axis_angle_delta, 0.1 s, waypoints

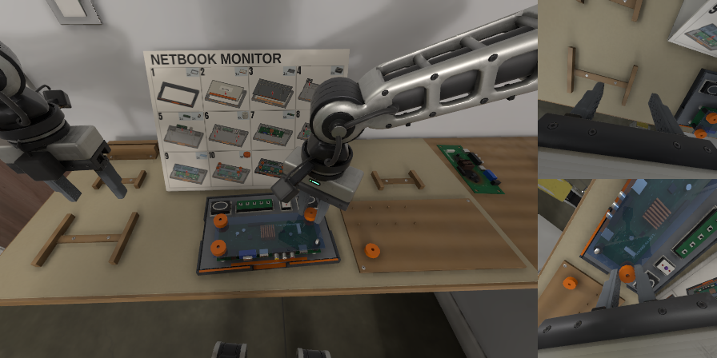R 353 -60 917, 0 0 -100, 50 87 0, 23. L 338 326 964, 0 0 -100, 15 -99 0, 70. Base. Head 4 47. Camera 119 5 1255, 68 4 -73, 7 -100 0

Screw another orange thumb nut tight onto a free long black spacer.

right position: 0.2 0.0 0.0; rotation: 0.02 -0.04 -1.00 0.5; gripper: 3.3
left position: 0.0 0.0 0.0; rotation: 0.28 -0.96 0.10 0.2
base: 0.0 0.0 0.0
head: -0.3 0.0
